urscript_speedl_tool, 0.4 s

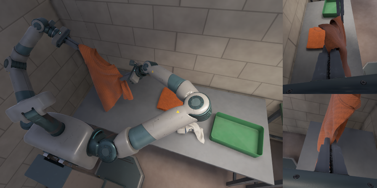R -203 743 664, -75 59 29, 33 -4 94, 3. L -428 579 779, 76 63 -17, -25 3 -97, 3. Base. Camera 1342, -8 81 58, 100 10 0

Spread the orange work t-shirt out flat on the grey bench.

speedl(in_tool([0.034, 0.036, -0.098, -0.22, -0.32, -0.18]), a=5) # right
rq_move(255) # right
speedl(in_tool([-0.016, -0.009, 0.011, 0.17, -0.29, 0.22]), a=5) # left
rq_move(255) # left
set_base([0.000, 0.000, 0.000])
